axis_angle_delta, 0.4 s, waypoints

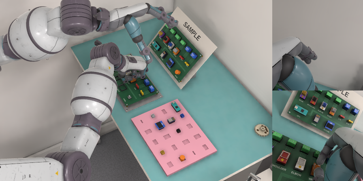R 833 -135 849, 6 3 -100, 85 -52 3, 1, tips 24 43 133, 27 72 136, 9 56 78. L 707 -326 1267, 22 -72 -66, -97 -10 -21, 119, tips 21 14 152, 30 -130 154, 6 -130 154. Base. Camera 35 -747 1988, 51 38 -77, 60 -80 0

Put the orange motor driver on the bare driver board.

right position: 0.0 0.0 -1.6; rotation: -0.20 0.97 -0.11 0.4; gripper: 0.0; thumb: 0.1 0.8 -0.3; index: 0.1 -0.7 -0.3; middle: 0.0 0.0 0.0
left position: 0.2 0.0 -0.1; rotation: 0.14 0.98 0.14 0.1; thumb: 0.0 0.0 0.0; index: 0.0 0.0 0.0; middle: 0.0 0.0 0.0
base: 0.0 0.0 0.0
